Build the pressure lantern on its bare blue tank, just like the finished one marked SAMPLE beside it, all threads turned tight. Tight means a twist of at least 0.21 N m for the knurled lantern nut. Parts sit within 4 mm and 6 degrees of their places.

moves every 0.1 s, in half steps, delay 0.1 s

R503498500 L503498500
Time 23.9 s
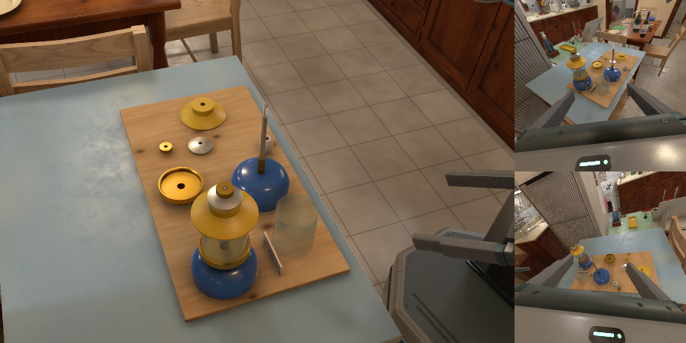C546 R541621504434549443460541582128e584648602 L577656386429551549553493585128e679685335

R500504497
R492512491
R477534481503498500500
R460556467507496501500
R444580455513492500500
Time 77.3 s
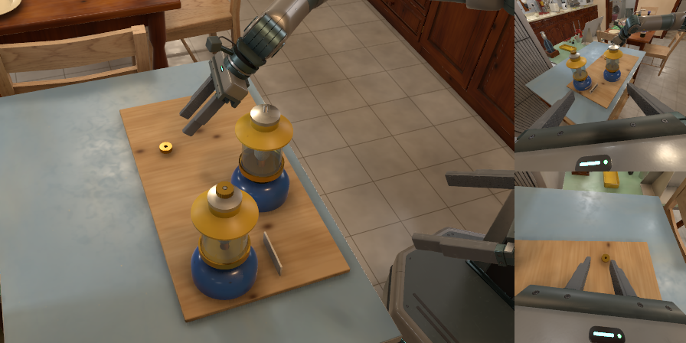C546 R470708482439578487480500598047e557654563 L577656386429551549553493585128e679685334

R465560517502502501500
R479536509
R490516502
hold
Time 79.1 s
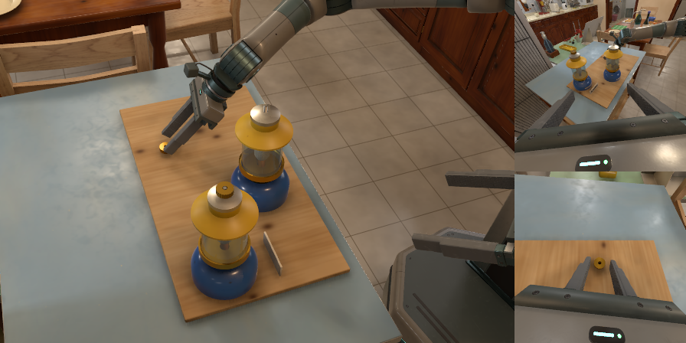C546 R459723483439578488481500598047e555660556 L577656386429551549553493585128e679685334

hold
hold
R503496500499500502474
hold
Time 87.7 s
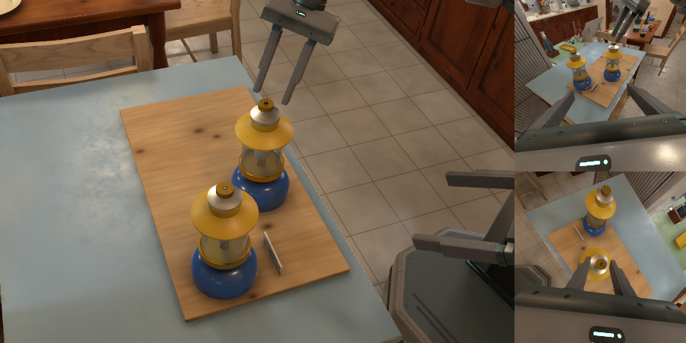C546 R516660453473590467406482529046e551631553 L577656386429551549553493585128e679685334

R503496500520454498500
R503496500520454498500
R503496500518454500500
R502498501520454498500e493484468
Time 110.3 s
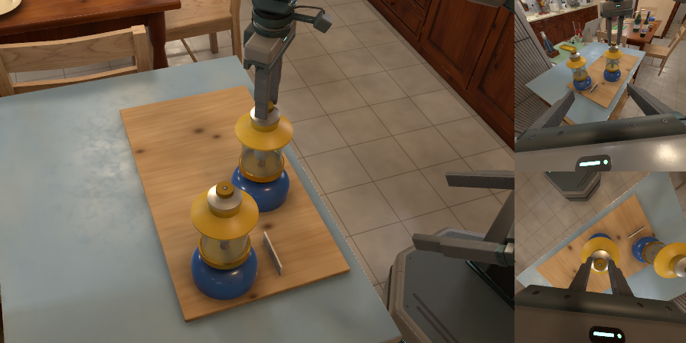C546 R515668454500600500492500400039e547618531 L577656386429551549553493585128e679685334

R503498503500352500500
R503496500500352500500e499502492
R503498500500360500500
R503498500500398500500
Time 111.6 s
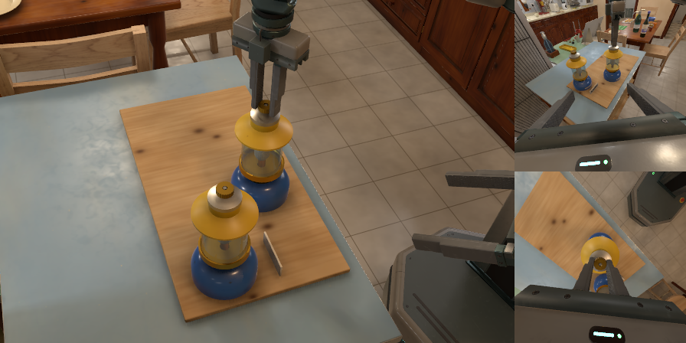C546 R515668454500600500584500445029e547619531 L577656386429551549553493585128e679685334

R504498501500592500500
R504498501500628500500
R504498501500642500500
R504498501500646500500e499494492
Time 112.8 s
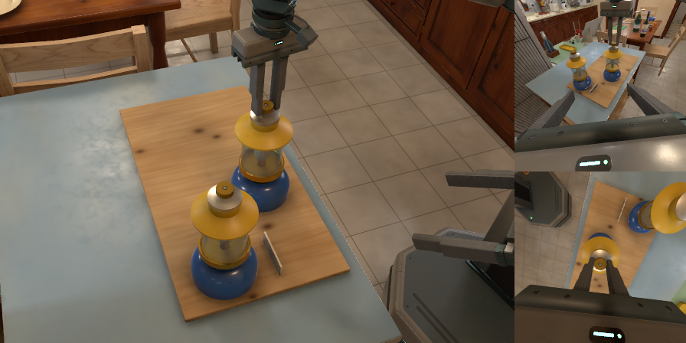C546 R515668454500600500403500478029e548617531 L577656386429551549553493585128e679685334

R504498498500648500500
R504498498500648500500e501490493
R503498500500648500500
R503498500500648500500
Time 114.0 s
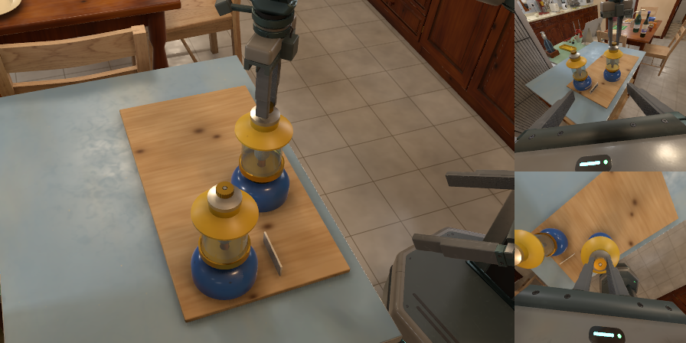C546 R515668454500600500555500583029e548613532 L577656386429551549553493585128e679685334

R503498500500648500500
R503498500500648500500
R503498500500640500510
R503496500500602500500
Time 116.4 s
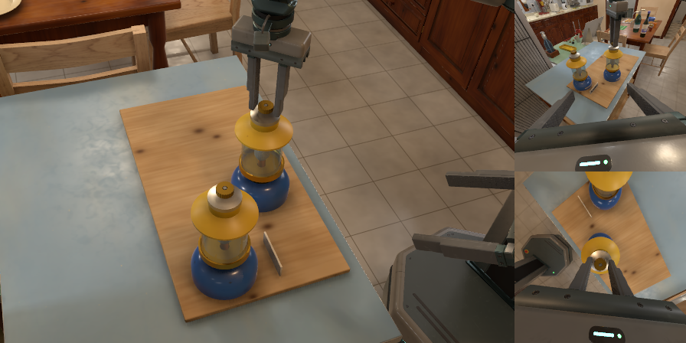C546 R515668454500600500401500516039e548616531 L577656386429551549553493585128e679685334

R502498501500352500500
R502498501500352500500e500502494
R503498500500352500500
R503496500500352500500
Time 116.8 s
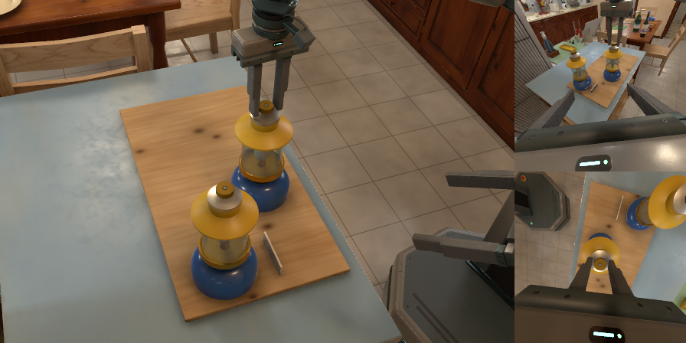C546 R515668454500600500421500438039e548617531 L577656386429551549553493585128e679685334

R503496500500352500500
R502498501500352500500
R502498501500352500500
R503500503500352500500
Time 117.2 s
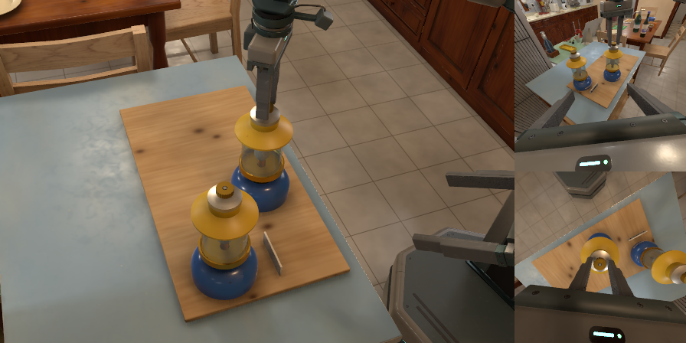C546 R515668454500600500493500400039e547618531 L577656386429551549553493585128e679685334

R504498501500352500500
R503498500500352500500
R503496500500360500500
R502498501502398501500e499500492
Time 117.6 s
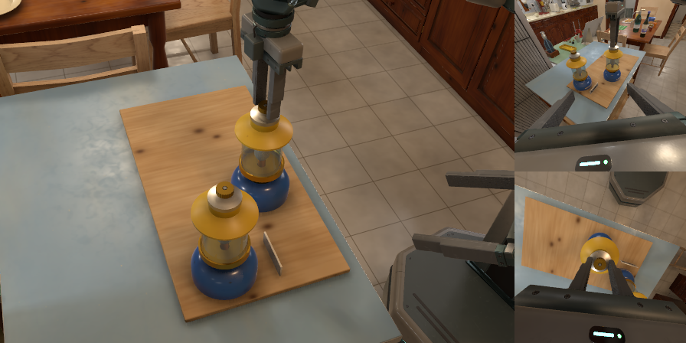C546 R515668454500600500568500427039e547620531 L577656386429551549553493585128e679685334

R502498501502442501500
hold
R503498500500492500481
hold
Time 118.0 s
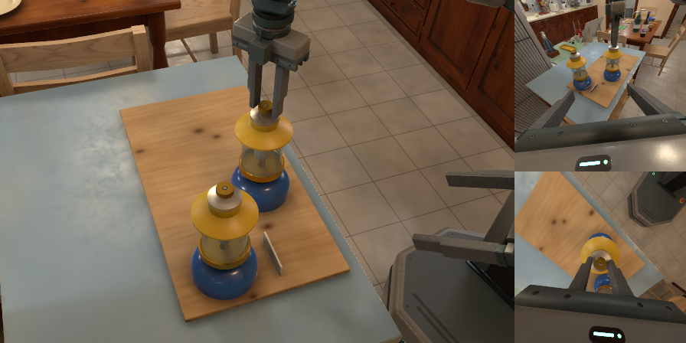C546 R515668454500600500584500446038e547619531 L577656386429551549553493585128e679685334

hold
hold
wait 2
R504498501500546500500
R504498501500592500500
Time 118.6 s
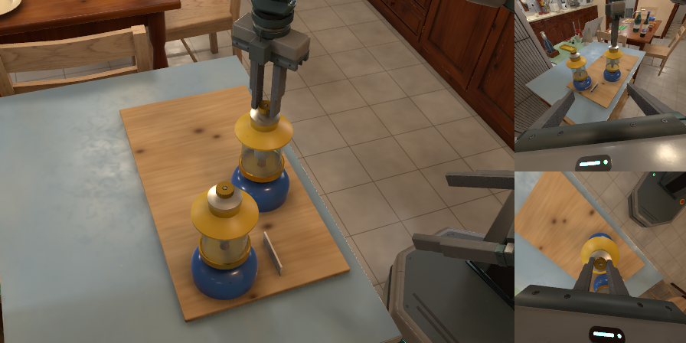C546 R515668454500600500582500442029e547619531 L577656386429551549553493585128e679685334

R504498501500630500500
R504498501500642500500
R504498501500646500500e501492496
R504498501500648500500
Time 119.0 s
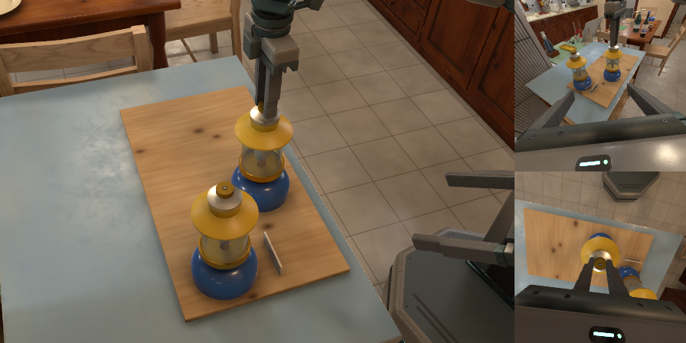C546 R515668454500600500521500402029e547619531 L577656386429551549553493585128e679685334

R503498500500648500500
R503498500500648500500
R503498500500648500500
R503498500500648500500
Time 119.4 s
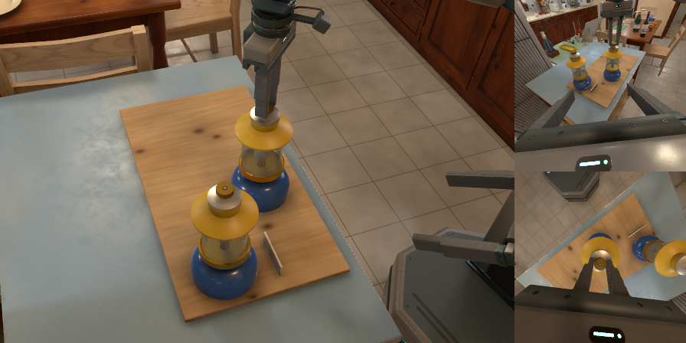C546 R515668454500600500442500418029e547618531 L577656386429551549553493585128e679685334

R503498500500648500500
R503498500500648500500e501492496
R503498500500648500500
R503498500500648500500
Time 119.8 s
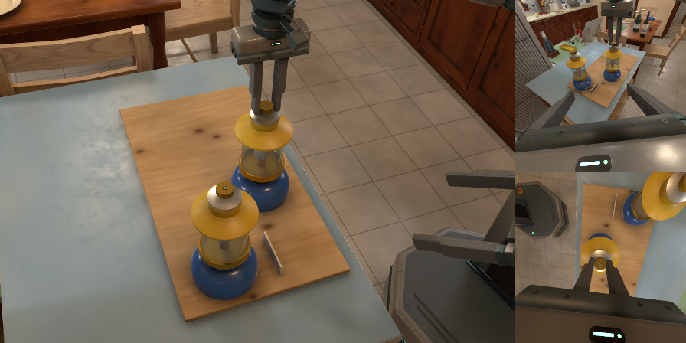C546 R515668454500600500401500487029e548616531 L577656386429551549553493585128e679685334

R503498500500648500500
R503498500500648500500
R503498500500648500500
R503498500500648500500e501490493
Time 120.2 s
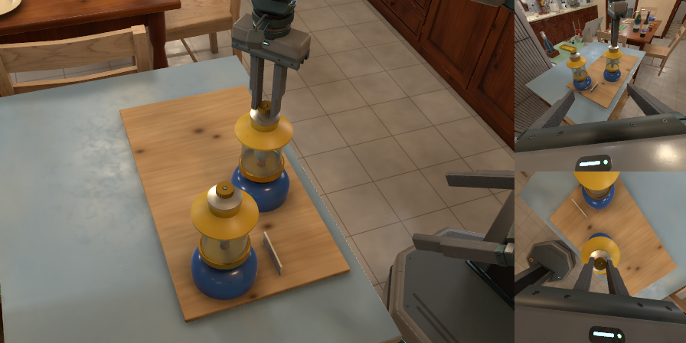C546 R515668454500600500423500564029e548616532 L577656386429551549553493585128e679685334

R503498500500648500500
R503498500500648500500
R503498500500648500500
R503498500500648500500
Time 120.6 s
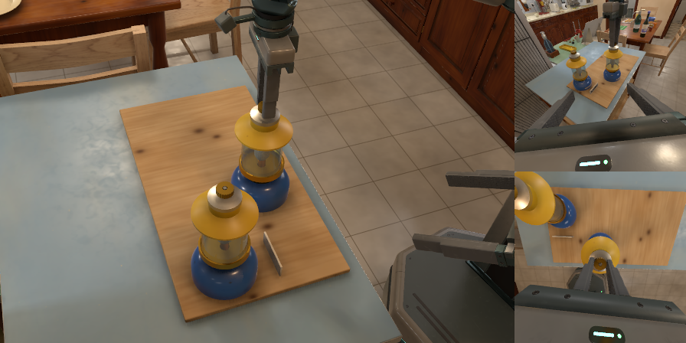C546 R515668454500600500496500600029e548614532 L577656386429551549553493585128e679685334

R503498500500648500500
R503498500500648500500
R503498500500648500500e503488497
R503498500500640500500
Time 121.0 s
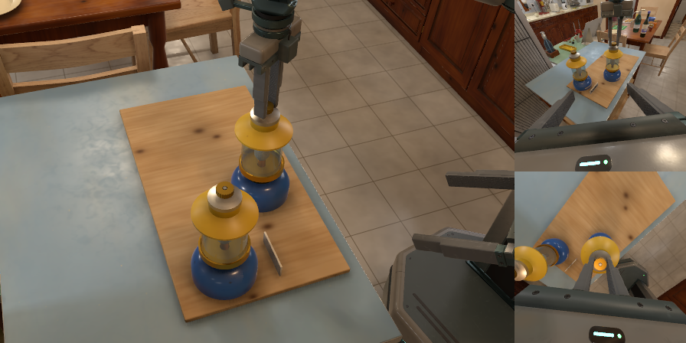C546 R515668454500600500570500571029e548613532 L577656386429551549553493585128e679685334

R503498500500602500500
R502498501500558500500
hold
hold
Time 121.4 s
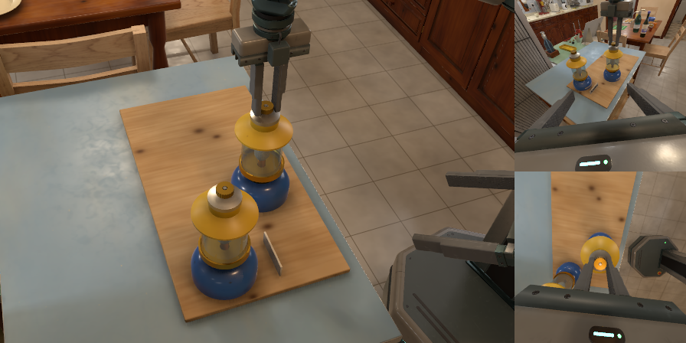C546 R515668454500600500594500534028e548612532 L577656386429551549553493585128e679685334

hold
hold
R502498501500500500511
hold
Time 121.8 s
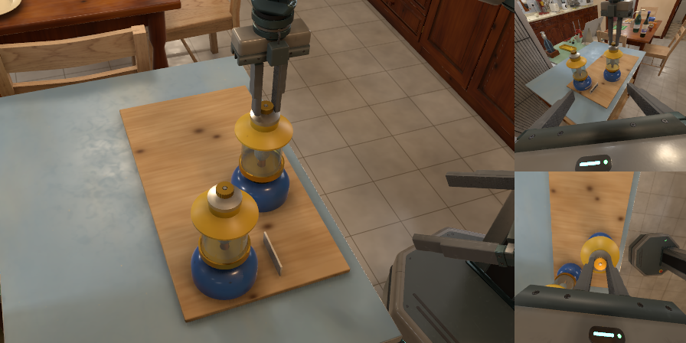C546 R515668454500600500594500533040e548612532 L577656386429551549553493585128e679685334

hold
R504498501
R504498501500476500500
R504498501500436500500
R503498500500396500500
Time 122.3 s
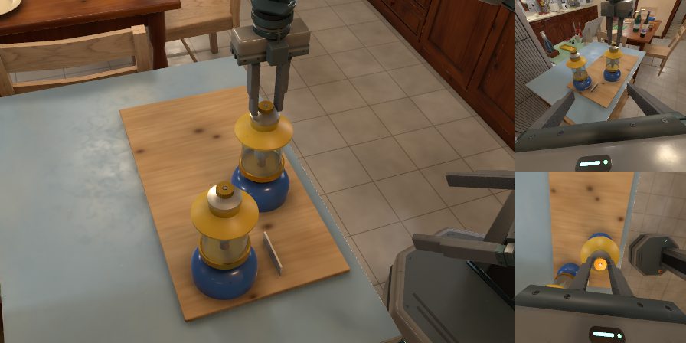C546 R515668454500600500592500539039e548612532 L577656386429551549553493585128e679685334

R503498500500372500500
R503498500499364502500
R503498500499360502500
R502498501500360500500
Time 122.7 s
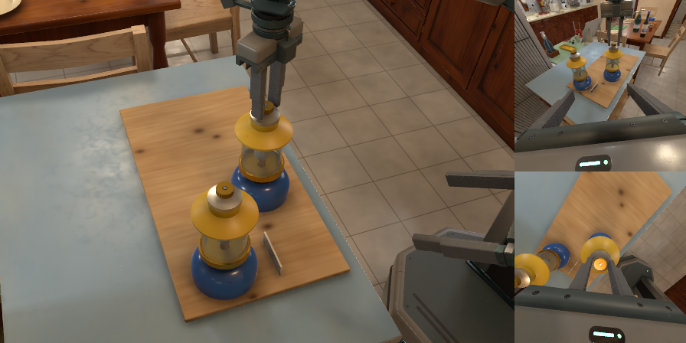C546 R515668454500600500546500589039e548614532 L577656386429551549553493585128e679685334

R502496501500360500500e499502492
R502498501500360500500
R503498500500360500500
R504498501500360500500
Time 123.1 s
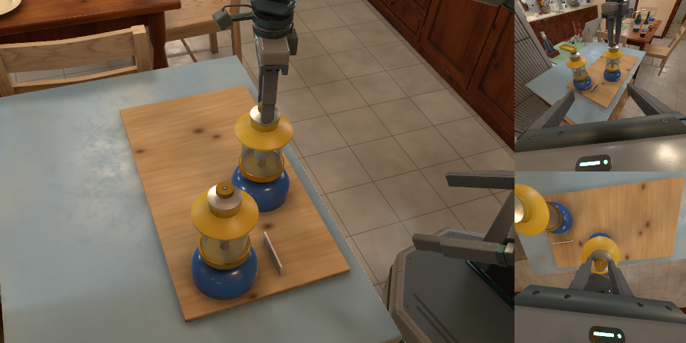C546 R515668454500600500470500595039e548614531 L577656386429551549553493585128e679685334

R504498501500360500500
R502498501499384502500
R502498501499424502500
hold
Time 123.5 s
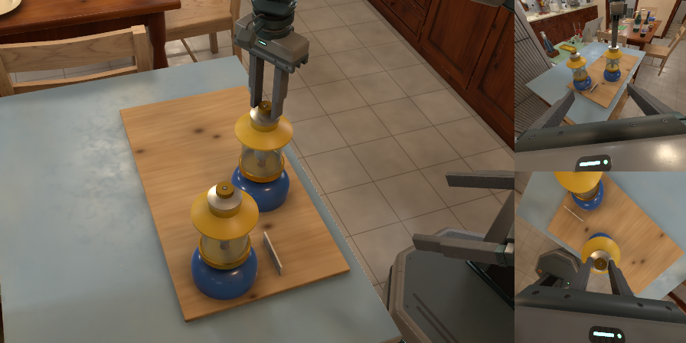C546 R515668454500600500415500552039e548616532 L577656386429551549553493585128e679685334

hold
R503498500500498500481
hold
hold
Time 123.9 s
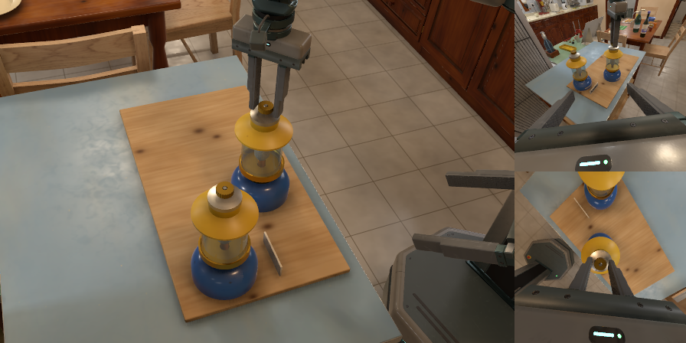C546 R515668454500600500410500543028e548616532 L577656386429551549553493585128e679685334

hold
R503498500500518500500
R503498500500554500491
R503498500500586500500
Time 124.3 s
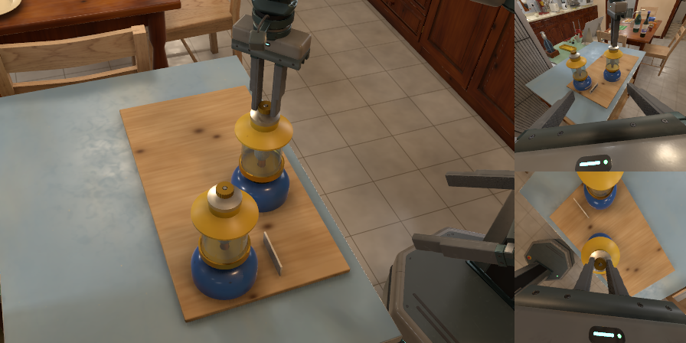C546 R515668454500600500412500548028e548616531 L577656386429551549553493585128e679685334

R504498501500606500500
R504498501500594500500e501492496
R504498501500562500500
hold
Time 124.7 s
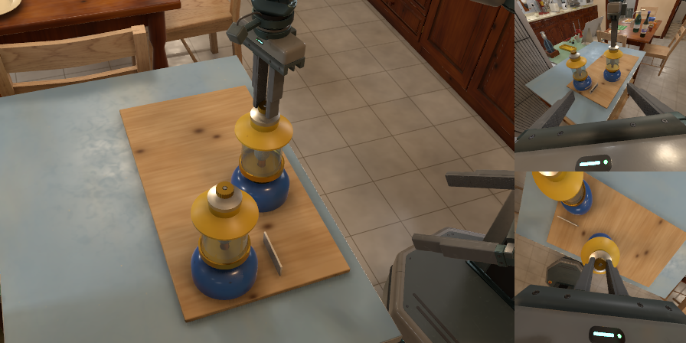C546 R515669454500600500447500585027e548615532 L577656386429551549553493585128e679685334

hold
hold
hold
R504498501500504500519
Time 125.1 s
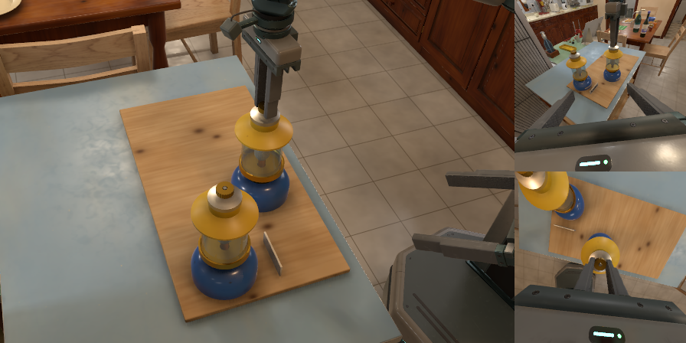C546 R515669454500600500453500588027e548614532 L577656386429551549553493585128e679685334

hold
hold
hold
R502496501
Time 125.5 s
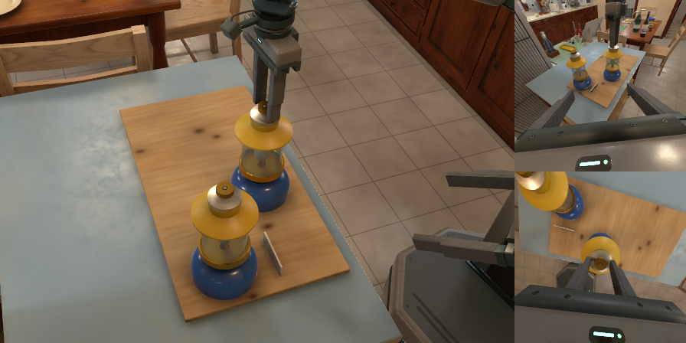C546 R515669454500600500455500589046e548615532 L577656386429551549553493585128e679685334

R502486501
R503472500
R503448500
R507430501
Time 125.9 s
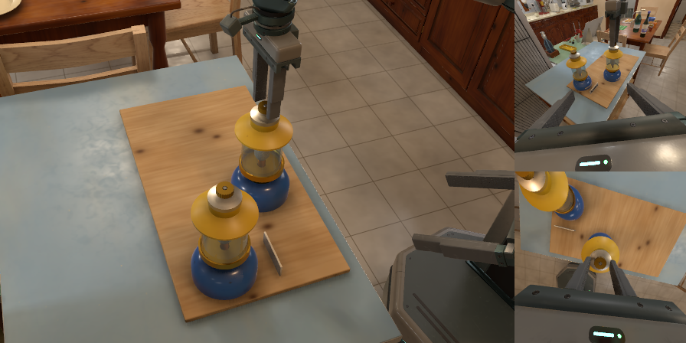C546 R515665454500600500455500589046e548613531 L577656386429551549553493585128e679685334

R519428508
R536434517
R561450530e512466536
R582460543e516462555
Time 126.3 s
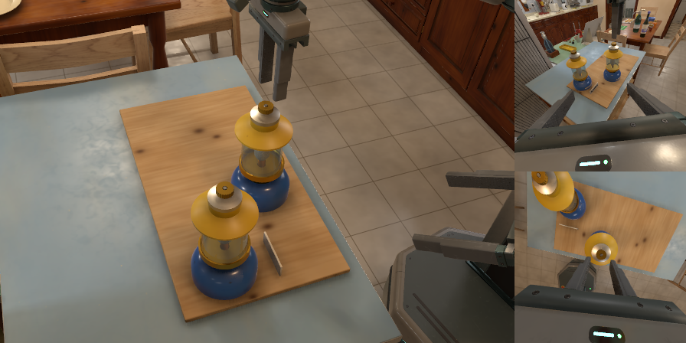C546 R519655456500600500455500589046e550608533 L577656386429551549553493585128e679685334

R595470549e518468562
R595476549e516480558
R577482539
R556488526
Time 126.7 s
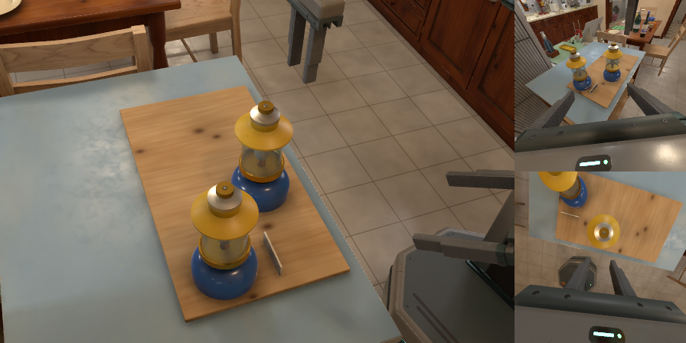C546 R533650463499600500455500589046e553603544 L577656386429551549553493585128e679685334

R532492514
hold
hold
hold
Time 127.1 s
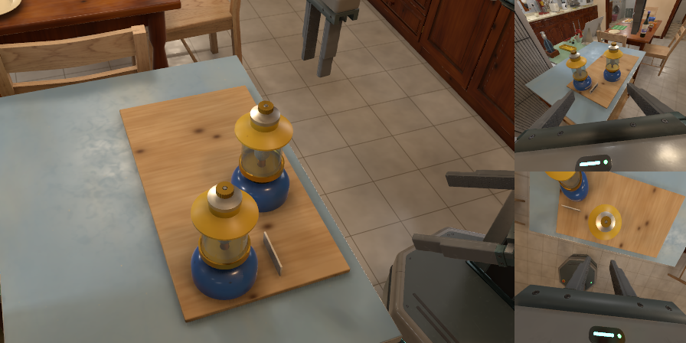C546 R537650465500600500455500589046e553603546 L577656386429551549553493585128e679685334

R504498501
hold
hold
hold
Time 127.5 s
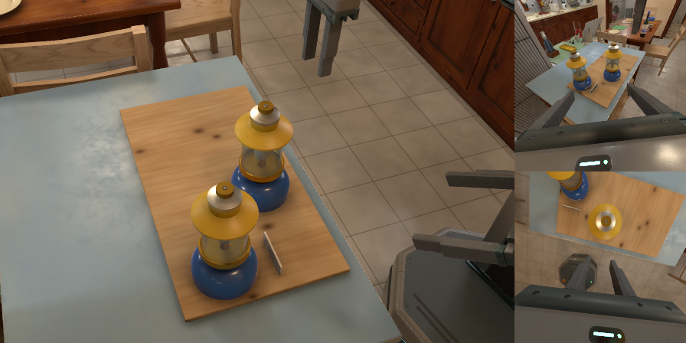C546 R537650465500600500455500589046e553603546 L577656386429551549553493585128e679685334

hold
hold
hold
hold
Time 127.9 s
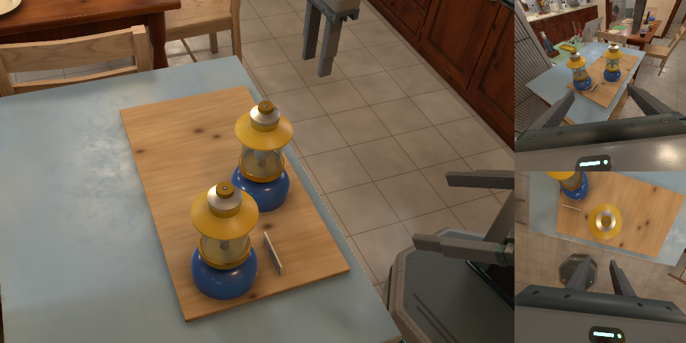C546 R537650465500600500455500589046e553603546 L577656386429551549553493585128e679685334

done
